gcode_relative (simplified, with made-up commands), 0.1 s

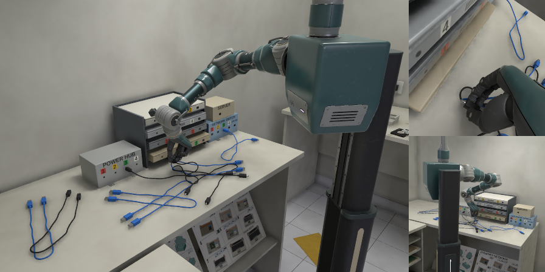R 431 -391 59, 29 -1 -96, -72 -66 -21, 8, tips 16 34 124, 23 58 125, 7 56 124, -10 43 56, -22 42 51. Base. Camera 424 786 639, -9 -92 -38, -99 10 -1

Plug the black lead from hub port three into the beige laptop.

G91 G1 X6.3 Y-8.8 Z-1.3 A0.0 B0.0 C0.0 S0.0
M100 (thumb) -1.1 2.0 -0.1
M100 (middle) -0.1 -1.1 0.5
